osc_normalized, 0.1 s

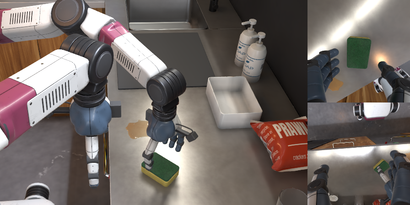R 445 -204 261, 0 0 -100, 0 100 0, 126, tips 0 -75 145, 23 74 147, 0 74 147, -23 74 147. L 614 -63 83, 0 0 -100, -69 -72 0, 85, tips 0 52 145, 23 -50 147, 0 -50 147, -23 -50 147. Camera 485 -738 846, 11 76 -65, 99 -11 4

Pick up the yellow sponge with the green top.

[0.000, 0.000, 0.000, 0.000, 0.000, 0.000, -1.00, 0.000, 0.000, 0.000, 0.000, 0.000, 0.000, 0.000, 0.000, 0.000, 0.000, 0.000, 0.000, 0.004, 0.002, -0.067, 0.000, 0.000, -0.015, -0.35, 0.000, -0.007, 0.001, 0.000, 0.000, 0.000, 0.000, 0.000, 0.000, 0.000, 0.000, 0.000]
